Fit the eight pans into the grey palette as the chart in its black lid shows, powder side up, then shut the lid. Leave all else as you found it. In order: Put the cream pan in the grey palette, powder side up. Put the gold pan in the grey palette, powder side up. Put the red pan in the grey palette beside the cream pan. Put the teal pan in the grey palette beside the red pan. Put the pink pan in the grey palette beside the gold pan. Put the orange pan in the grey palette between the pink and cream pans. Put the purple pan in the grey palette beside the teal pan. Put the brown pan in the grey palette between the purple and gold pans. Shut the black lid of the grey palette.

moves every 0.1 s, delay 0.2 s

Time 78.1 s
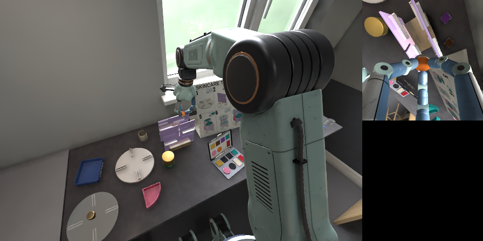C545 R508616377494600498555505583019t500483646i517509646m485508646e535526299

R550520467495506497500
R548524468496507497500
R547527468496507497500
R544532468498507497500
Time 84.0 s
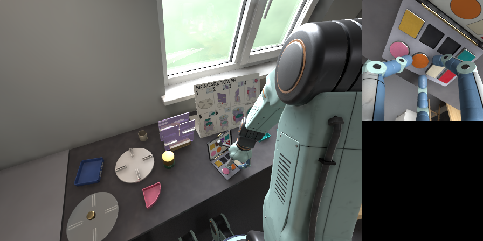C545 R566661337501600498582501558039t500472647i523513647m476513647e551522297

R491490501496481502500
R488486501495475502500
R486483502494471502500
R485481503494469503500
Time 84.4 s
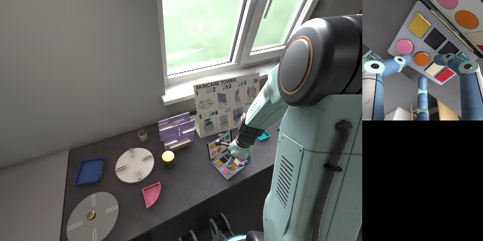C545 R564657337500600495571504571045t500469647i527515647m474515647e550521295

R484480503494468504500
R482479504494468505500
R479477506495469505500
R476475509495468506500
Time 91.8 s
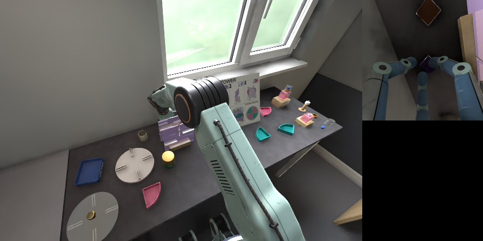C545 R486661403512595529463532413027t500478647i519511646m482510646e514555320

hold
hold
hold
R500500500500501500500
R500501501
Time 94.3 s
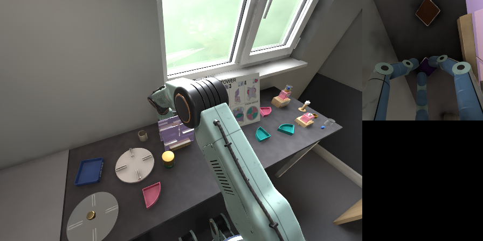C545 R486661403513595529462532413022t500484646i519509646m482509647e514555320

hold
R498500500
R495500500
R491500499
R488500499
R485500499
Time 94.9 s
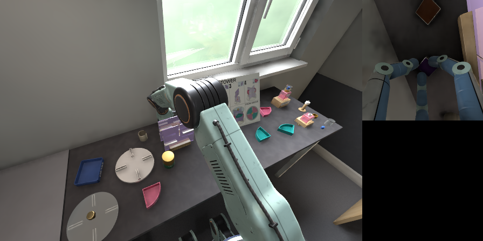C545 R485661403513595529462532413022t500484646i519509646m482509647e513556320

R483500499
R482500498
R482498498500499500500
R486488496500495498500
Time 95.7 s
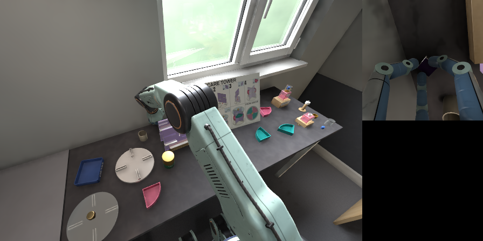C545 R473656401513594530469533411022t500484646i519509646m482509647e508557318

R507443484499498499500
R519447483498511502500
R528455482498523505500
R534466484498529506500
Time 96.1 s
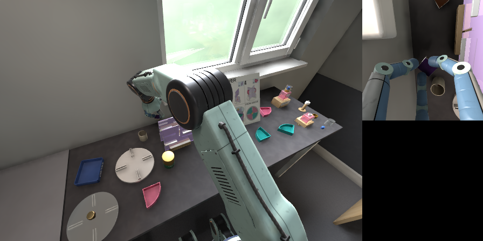C545 R472633395513594532485534407022t500484646i519509646m482509647e512544309

R536477484498532505500
R538486484497533503500
R538491483497533502500
R540495482497533501500
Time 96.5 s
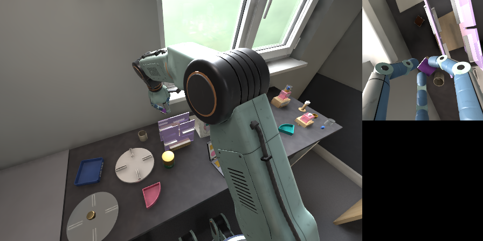C545 R486618388517596524448529420022t500484646i519509646m482509647e521533302

R541498481497533500500
R540501480497533499500
R540503479497533499500
R541506479497533498500
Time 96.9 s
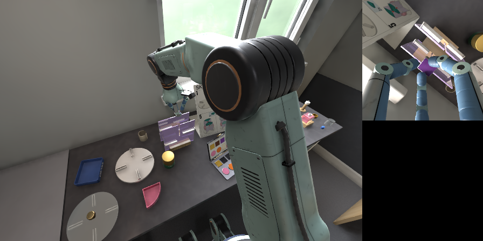C545 R503615379523597511416525453022t500484646i519509646m482509647e527528299

R541508479497532496500
R541512478497532495500
R542515476497532495500
R544518475498531494500
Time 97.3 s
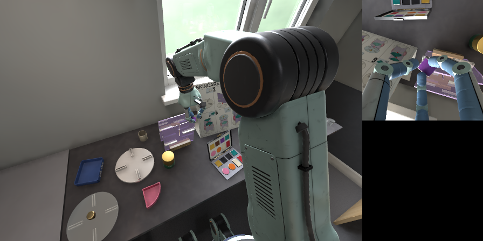C545 R521617370527596495404527498022t500484646i519509646m482509647e533525297

R546521474498531494500
R547527474499531493500
R547533475500530493500
R543541479503526495500
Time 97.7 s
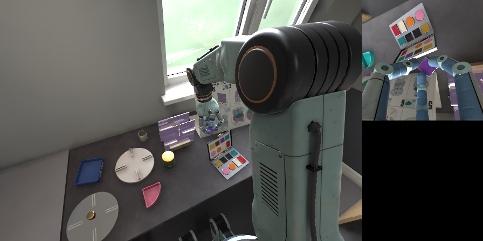C545 R540624358528593478416535540022t500484646i519509646m482509647e538524297

R538546485505521498500
R530548492506512501500
R523546498506504502500
R515536501506499502500
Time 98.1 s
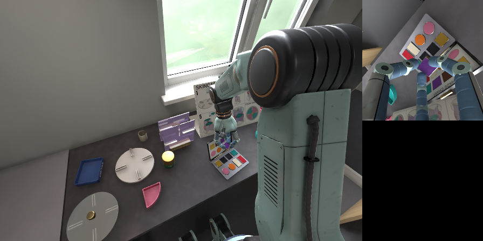C545 R559642349524592471441538571022t500484646i519509646m482509647e544526302

R509525502505497502500
R504512502
R501504501
R500500501501500500500
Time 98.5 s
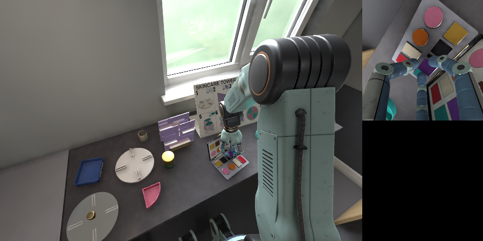C545 R566658349520595478441530575022t500484646i519509646m482509647e547530308

hold
hold
R499502500500500501500
R498505499500501501500
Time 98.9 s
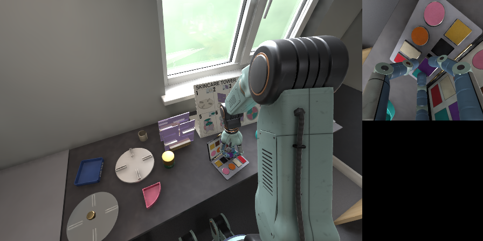C545 R566659349520596479441529575022t500484646i519509646m482509647e547530308

R498505499500501501500
R499503500500501501500
hold
hold
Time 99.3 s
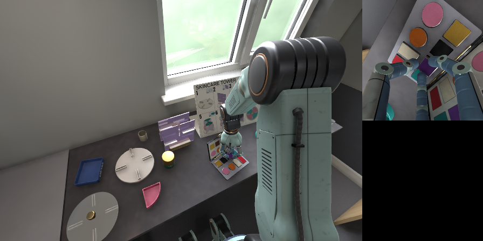C545 R566660349519596479441528575022t500484646i519509646m482509647e547531309

hold
R500502500
R500504500
R500504500
hold
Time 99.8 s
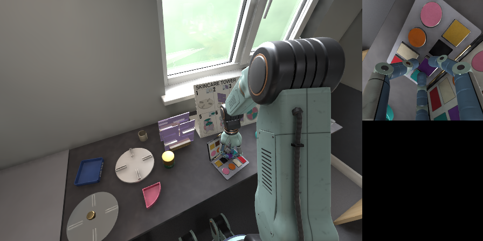C545 R566661349518596479441528576022t500484646i519509646m482509647e547531310

R500501500
hold
hold
hold
R500500499t500499500i497500499m504500499
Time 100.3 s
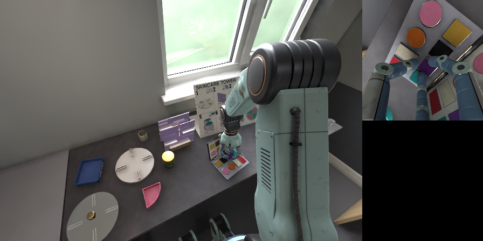C545 R566662349518596479441528576022t500484646i519509646m482509647e547532310

Rt500494501i501502500m500502500
Rt500490501i505505500m495505500
Rt500489501i506505500m494505500
Rt500493500m494504500
hold
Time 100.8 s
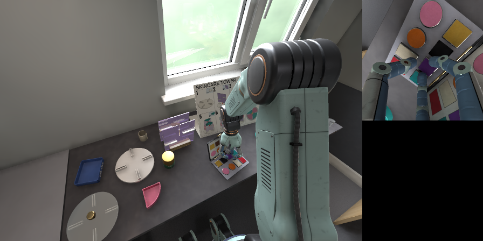C545 R566662349518596479441528576028t500478646i520511646m481511647e547532310

Rm497502500
hold
Rm497502500
Rm497502501
hold
R500499500
R500497500
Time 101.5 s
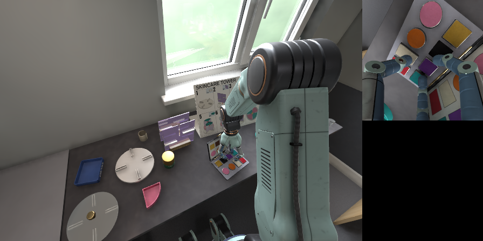C545 R566662349518596479441528576041t500471646i525514646m476514646e547532310

R501493500
R500489499499500500500t500499500i502501500
R497483497498502499500
R492475496496504499500t500499500
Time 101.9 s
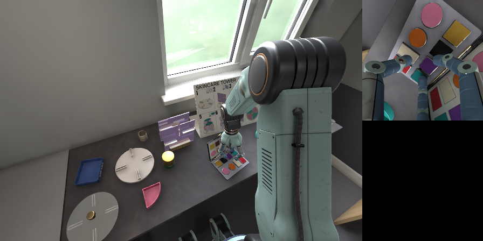C545 R566660348518596478441528576043t500471646i525514646m474515647e547531309

R485464496494504499500
R479455498493501500500
R470452505494491503500
R463454511496482506500
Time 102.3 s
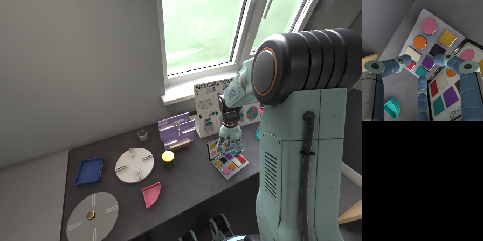C545 R561647347519594472445534576045t500470646i526515646m473515647e546527304

R462463515497475509500
R465473516498471510500
R468480517499469511500
R470484516500468510500
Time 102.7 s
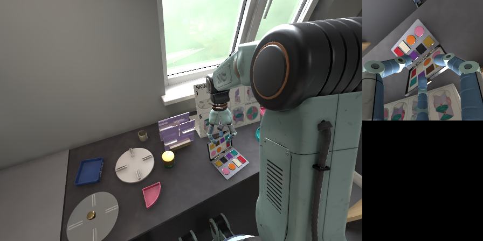C545 R546629352518594472423531555045t500470646i527515646m473515647e542523297

R471487516501469509500
R470488516501469509500
R471489516502469508500
R471490516503468507500
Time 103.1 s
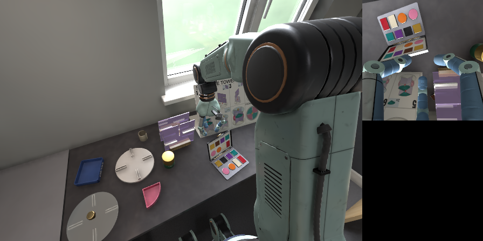C545 R533622359516597480403519513045t500470646i527515646m473515647e539522295

R472491516503468506500
R472493516503468505500
R471495516504469505500
R471496517504469504500
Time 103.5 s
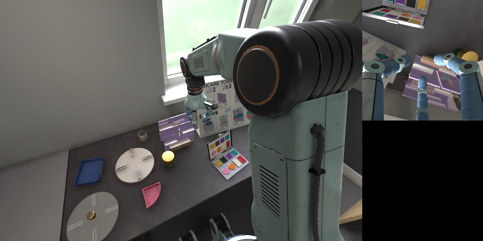C545 R520618366513599490406509466045t500470646i527515646m473515647e536523295

R471496517504468503500
R471498517505468502500
R472499516506468501500
R472499515506468499500
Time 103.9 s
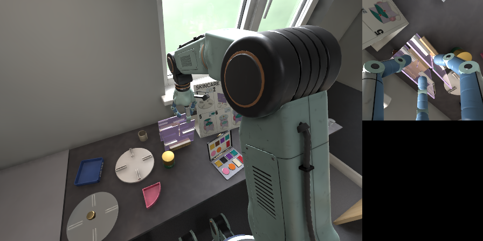C545 R508617374510599501432508427045t500470646i527515646m473515647e533525297

R471500516506468498500
R471502516506468498500
R471505516506468497500
R472507515506469495500
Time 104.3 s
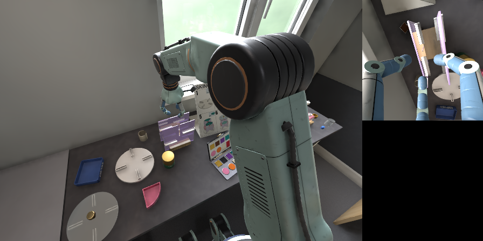C545 R495617381508599513473515405045t500470646i527515646m473515647e528527299

R471513516507469494500
R470520518507470494500
R472535520507480496500
R477548520506492499500
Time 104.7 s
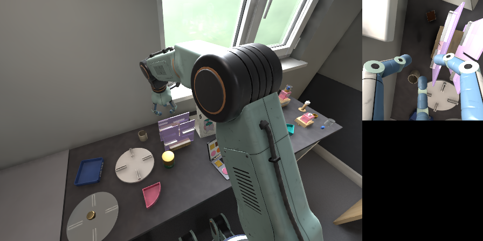C545 R482621389507596525521523405045t500470646i527515646m473515647e523531302

R483555517504506504500
R490554513503517509500
R495549509502521510500
R497543507501520510500
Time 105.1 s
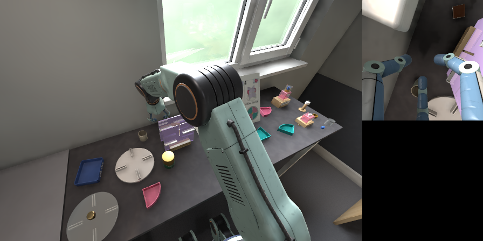C545 R473641396505595532526530408045t500470646i527515646m473515647e515542310

R498533505501516508500
R500525504501511506500
R505514504
R511506505
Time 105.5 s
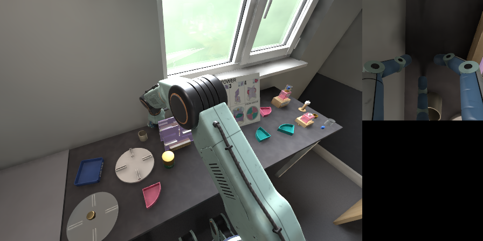C545 R472658399501594533497533406045t500470646i527515646m473515647e512552316

R517502506501500501500
R520502507
R523502508499501501500
R524502509
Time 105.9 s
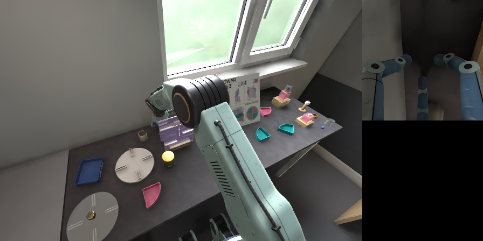C545 R477661402500594534494534406045t500470646i527515646m473515647e513553318

R524502509499501501500
R524501509498501501500
R523500509497501501500
R522499508496501501500
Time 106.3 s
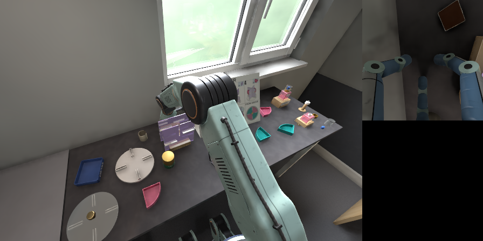C545 R487662405499595532492532406045t500470646i527515646m473515647e518552320

R521499507495502501500
R521499506494504501500
R520500504494505500500
R518501503493505500500
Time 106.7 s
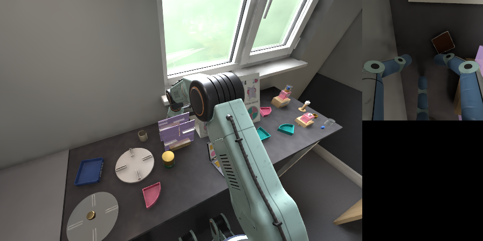C545 R497662408498597526489525404045t500470646i527515646m473515647e523553323

R517501502493506500500
R516502500493507499500
R513502500494506499500
R510501500495505499500
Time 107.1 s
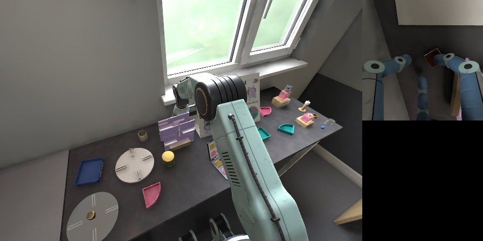C545 R505662409500599516481516403045t500470646i527515646m473515647e526556326

R506501499497503499500
R503501499498502499500
hold
hold
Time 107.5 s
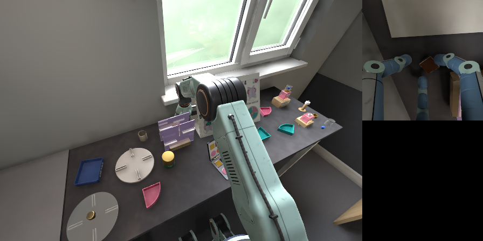C545 R508663409502599510475510404045t500470646i527515646m473515647e528559328

R501500500
hold
R500500500
hold
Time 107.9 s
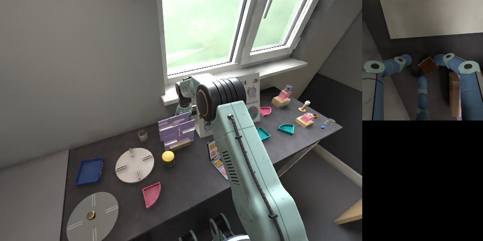C545 R509663409503600509474509404045t500470646i527515646m473515647e528559328

R499501500500501500500
R499504500500503500500
R499506500500503500500t500511500i490494500m511494500
R499506500
R500504500i493496500m508496499
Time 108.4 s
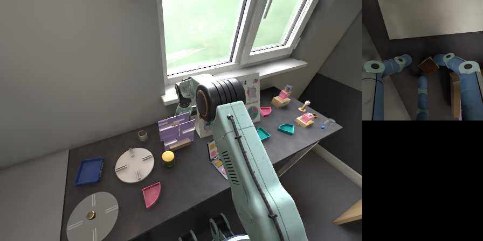C545 R509664409503600509472510405044t500470646i526515646m474515647e527560329

Rt500501499i497498499m503498498
R500502500t500502499i495498498m505497498
hold
hold
